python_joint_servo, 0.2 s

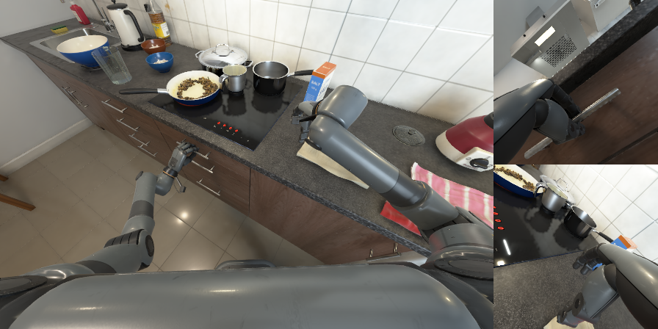R joints 20 52 -26 132 25 -85 53, 546 -196 1001, 13 0 -99, 99 -1 13, 75, tips 17 1 123, 28 92 125, 6 93 124, -17 93 121. L joints 18 11 22 51 125 -65 -122, 647 227 781, 78 -52 -34, -29 19 -94, 1, tips 17 -35 124, 24 -54 125, 6 -53 125, -13 -57 121. Torso joints 657. Base. Head -2 55. Camera 122 -2 1400, 57 -2 -82, -3 -100 0
right.servo_j([0.355, 0.912, -0.452, 2.309, 0.442, -1.477, 0.929])
right.gripper.move(0.075)
right.move_thumb(0.017, 0.001, 0.123)
right.move_index(0.028, 0.092, 0.125)
right.move_middle(0.006, 0.093, 0.124)
right.move_ring(-0.017, 0.093, 0.121)
left.servo_j([0.306, 0.193, 0.388, 0.886, 2.185, -1.126, -2.125])
left.gripper.move(0.001)
left.move_thumb(0.017, -0.035, 0.124)
left.move_index(0.024, -0.054, 0.125)
left.move_middle(0.006, -0.053, 0.125)
left.move_ring(-0.013, -0.057, 0.121)
torso.move(0.657)
base.move(0.000, 0.000, 0.000)
head.move(-0.033, 0.961)

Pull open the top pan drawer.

right.servo_j([0.354, 0.912, -0.451, 2.310, 0.442, -1.476, 0.929])
right.move_index(0.027, 0.093, 0.125)
right.move_ring(-0.016, 0.093, 0.121)
left.servo_j([0.304, 0.192, 0.387, 0.891, 2.185, -1.125, -2.124])
left.gripper.move(0.000)
left.move_thumb(0.018, -0.049, 0.118)
left.move_index(0.023, -0.047, 0.121)
left.move_middle(0.006, -0.050, 0.122)
left.move_ring(-0.013, -0.050, 0.121)
